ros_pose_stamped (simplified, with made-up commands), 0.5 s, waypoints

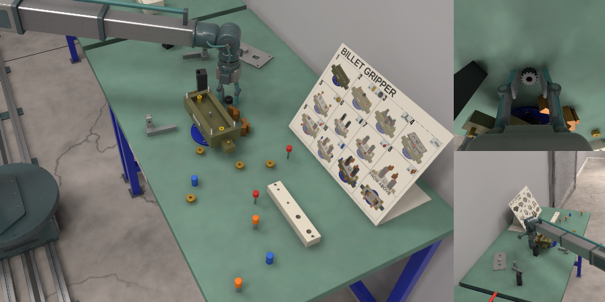R 823 -485 18, 0 0 -100, 70 -72 0, 36. Base. Camera 265 -1537 1027, 32 61 -73, 89 -46 0
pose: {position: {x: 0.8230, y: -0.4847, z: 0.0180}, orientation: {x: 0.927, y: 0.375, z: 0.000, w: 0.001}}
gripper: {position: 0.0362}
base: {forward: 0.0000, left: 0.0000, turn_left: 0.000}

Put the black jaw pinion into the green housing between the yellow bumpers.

pose: {position: {x: 0.8230, y: -0.4847, z: 0.0205}, orientation: {x: 0.927, y: 0.375, z: 0.000, w: 0.001}}
gripper: {position: 0.0142}
